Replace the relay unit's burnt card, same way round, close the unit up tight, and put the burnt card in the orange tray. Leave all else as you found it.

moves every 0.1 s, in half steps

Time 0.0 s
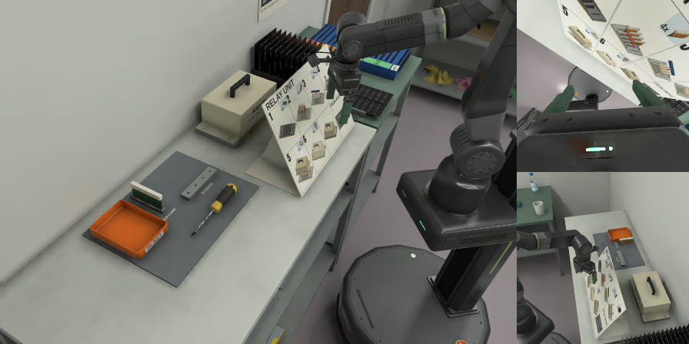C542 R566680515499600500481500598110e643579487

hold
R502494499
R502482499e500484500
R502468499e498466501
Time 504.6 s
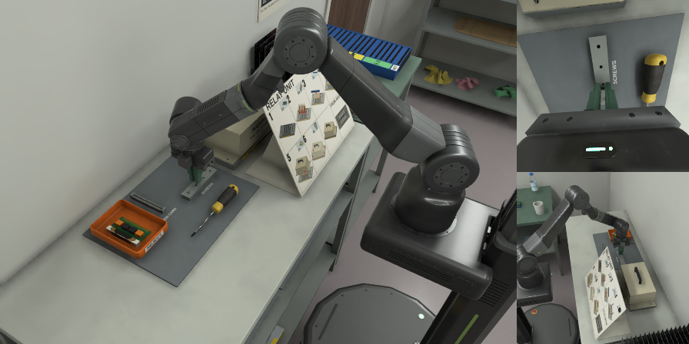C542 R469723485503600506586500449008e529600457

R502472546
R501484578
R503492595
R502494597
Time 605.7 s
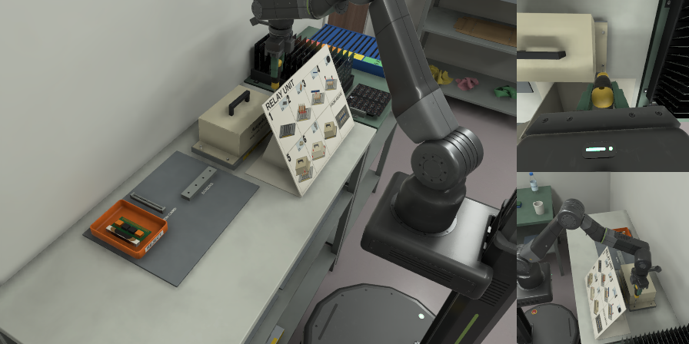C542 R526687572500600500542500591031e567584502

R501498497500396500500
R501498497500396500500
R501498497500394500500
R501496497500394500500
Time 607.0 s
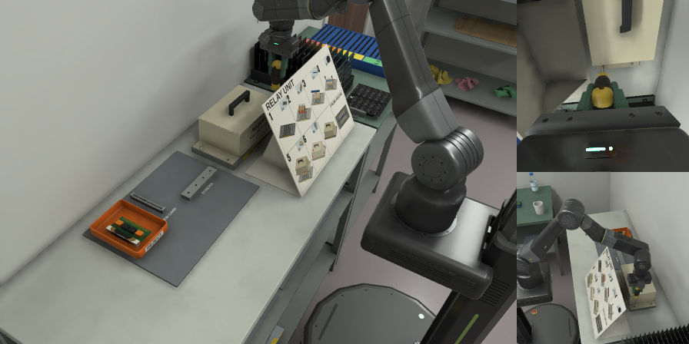C542 R527688572500600500415500552031e567584502

hold
R501502497500544500500
R501502497500590500500
R499502498500608500500
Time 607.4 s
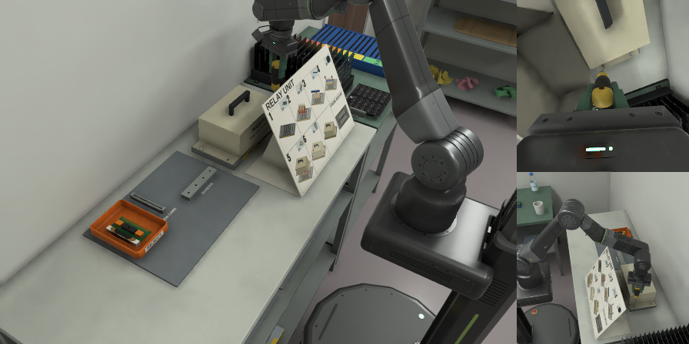C542 R527688572500600500443500582031e567584502

R499502498500608500500
R499502498500608500500
R501502497502608499500
R501502497500608500500
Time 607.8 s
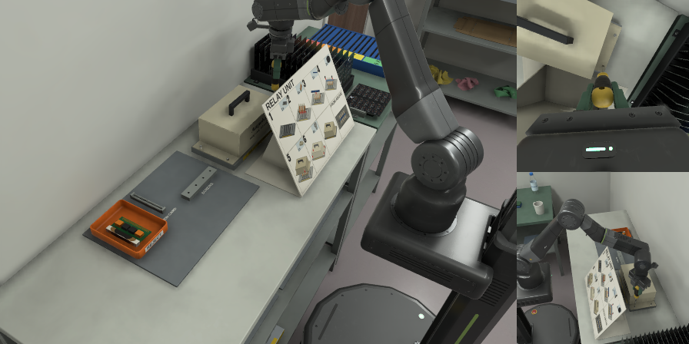C542 R526688572500600500509500600031e567585502

R501502497500608500500
R500502500500608500500
R499502498499610498500
R501502497500610500500
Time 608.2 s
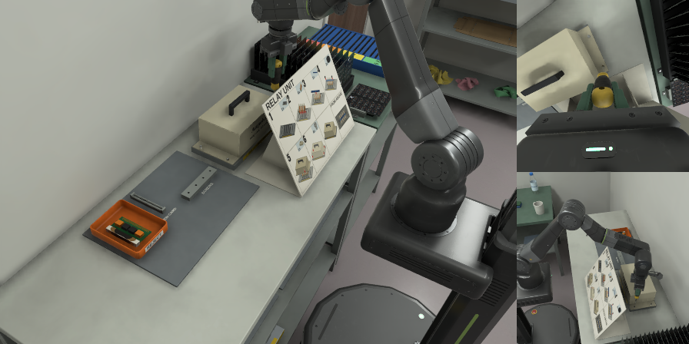C542 R526688573500600500584500555031e567585502

R501502497502608499500
R502502499500608500500
R502502499500608500500
R503502497500608500500
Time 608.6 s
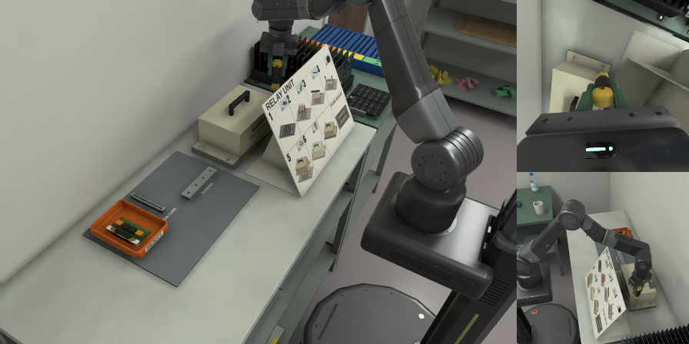C542 R526688573500600500598500479031e567585503

R503502497502608499500
R501502497500610500500
R501502497500610500500
R501502497500608500500
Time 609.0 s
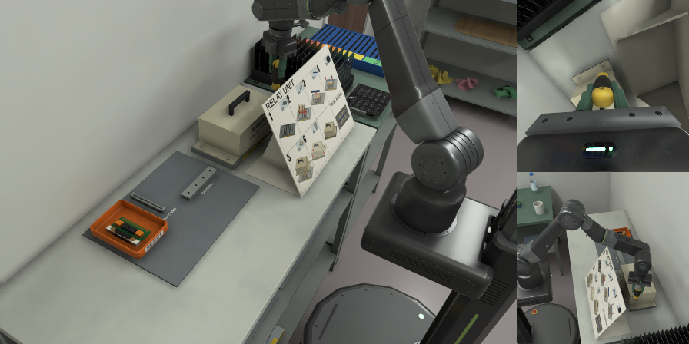C542 R526688573500600500553500415031e567585502

R503502497500608500500
R503502497500608500500
R503502497500608500500
R501502497502608499500
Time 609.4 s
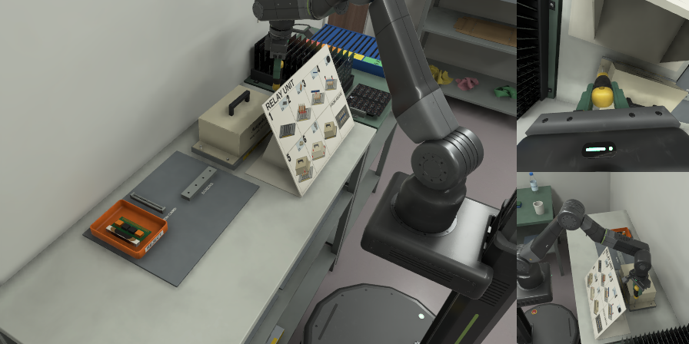C542 R527688573500600500477500403031e567585502

R500500496502600499500
R501496497500558500500
R501490497500504500500
R501490497500450500500
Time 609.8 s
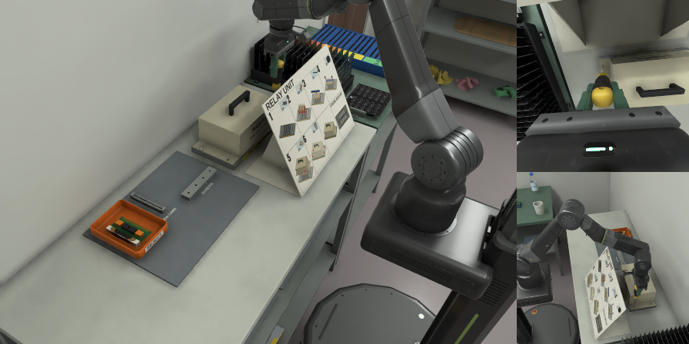C542 R527687573500600500452500412031e567584502

R501494497500414500500
R501498497500398500500
R500498500500394500500
R499496498498394501500
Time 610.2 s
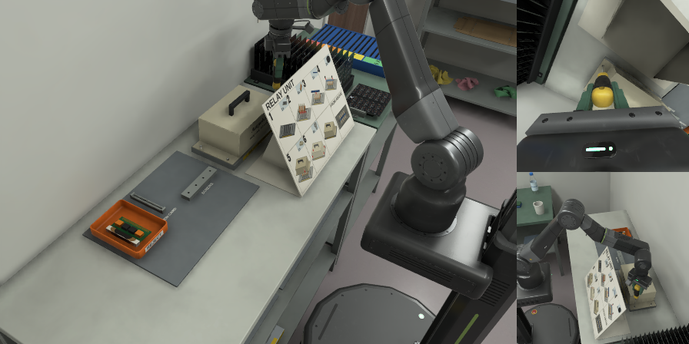C542 R527687573500600500525500403031e567584502

R499498498498396501500
R501498497501396502500
R501498497501394502500
R501498497500394500500
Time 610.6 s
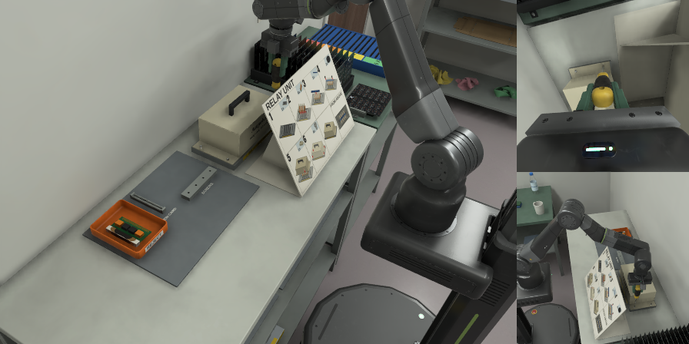C542 R526687573500600500586500449031e567584502

R501498497500396500500
R500498496500396500500
R500498496500394500500
R499498496500394500500
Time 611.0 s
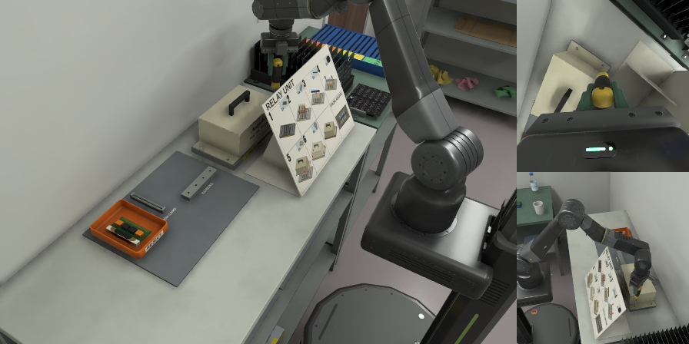C542 R526687573500600500597500525031e567584502

R499498498500394500500
R501496497500394500500
R503496497500396500500
R502498495500396500500
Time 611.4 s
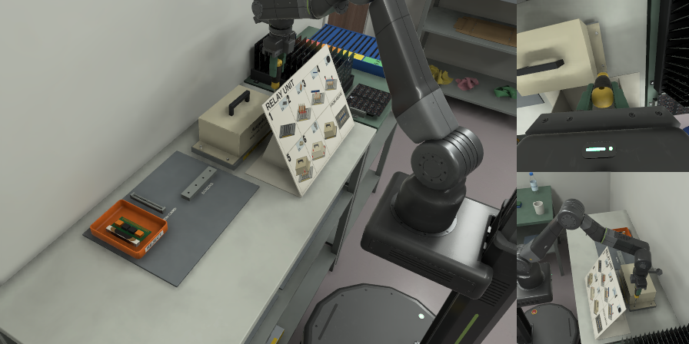C542 R526687573500600500551500586031e567584502

R501498497500394500500
R499498498500394500500
R501498497500394500500
R503498497500394500500
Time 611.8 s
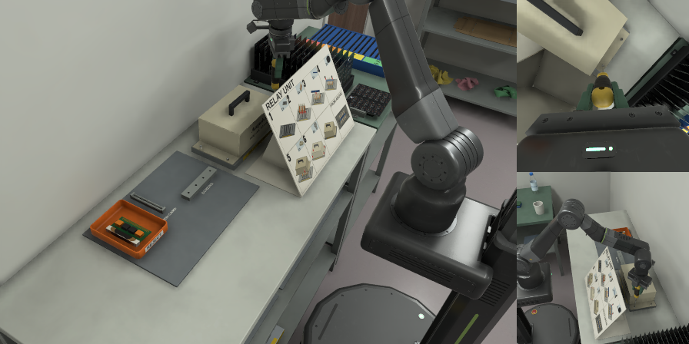C542 R526687572501600500475500597031e567584502

R503498497500396500500
R501498497501396502500
R501498497501402502500
R501500497500438500500
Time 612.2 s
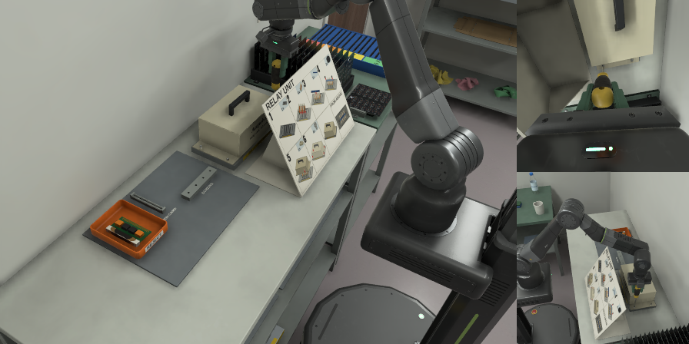C542 R527687572500600500417500556031e567584502

R501502497500478500500
R499504498500496500500
R501504497
R501502497
hold
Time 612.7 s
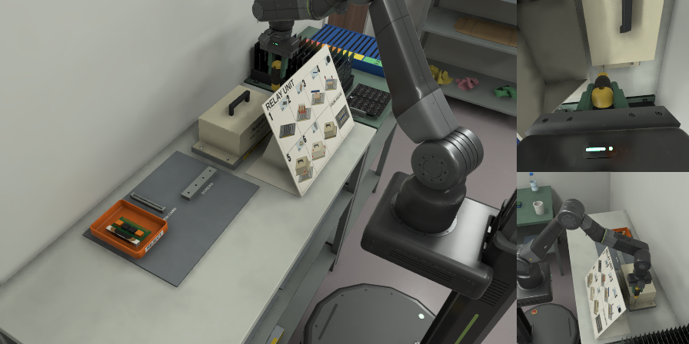C542 R527688572500600500415500552031e567584502

hold
R501502497500544500500
R501502497500590500500
R501502497500608500500
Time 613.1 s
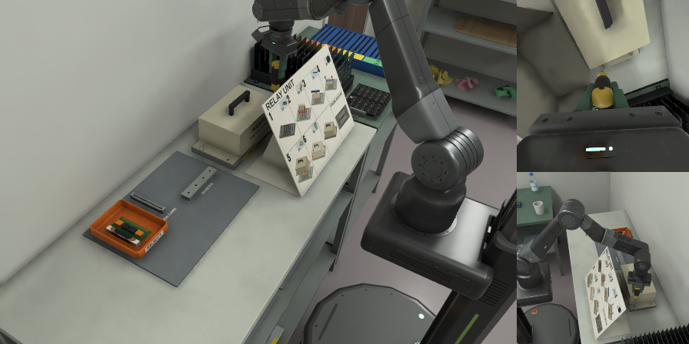C542 R527688572500600500443500582031e567584502

R499502498500608500500
R499502498500610500500
R499502498500610500500
R501502497500610500500
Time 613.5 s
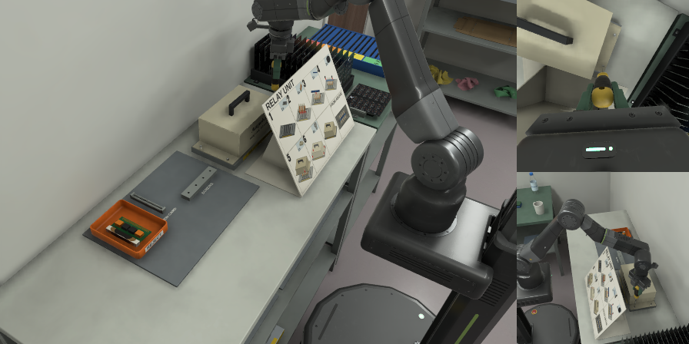C542 R526688572500600500520500598031e567585502

R501502497500610500500
R501502497500610500500
R501502497500608500500
R502502499500608500500
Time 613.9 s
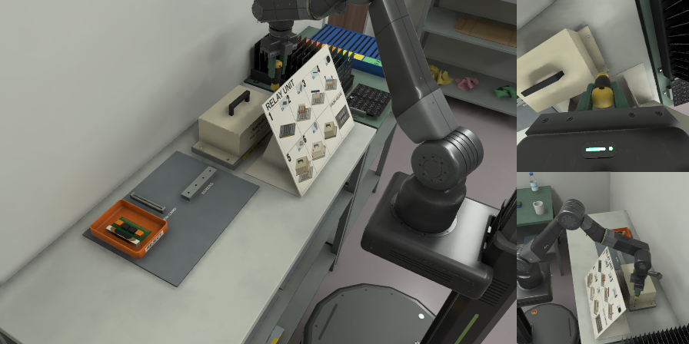C542 R526688573500600500584500554031e567585502

R502502499500610500500
R502502499500610500500
R501502497500610500500
R501502497500610500500
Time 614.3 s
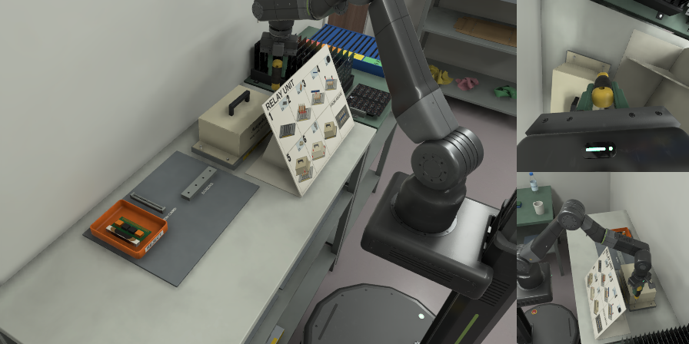C542 R526688573500600500597500477031e567585502

R501502497500610500500
R501502497500610500500
R501502497500610500500
R503502497500608500500
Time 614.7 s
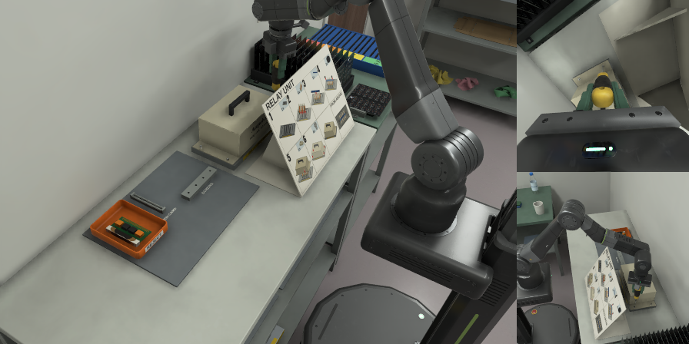C542 R526688573500600500559500419031e567585502

R503502497500608500500
R503502497500610500500
R501502497500610500500
R501502497500610500500
